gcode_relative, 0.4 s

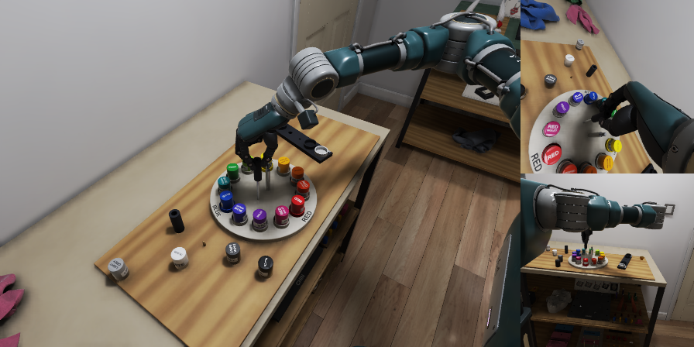R 529 -107 153, 0 0 -100, 81 59 0, 8, tips 15 33 124, 24 55 126, 6 57 126, -10 43 56, -22 42 51. Base. Camera 233 289 609, 42 -57 -71, -82 -58 -1

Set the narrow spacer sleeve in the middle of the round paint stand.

G91 G1 X-0.5 Y-0.1 Z-7.9 A0.0 B0.0 C0.0 S0.0
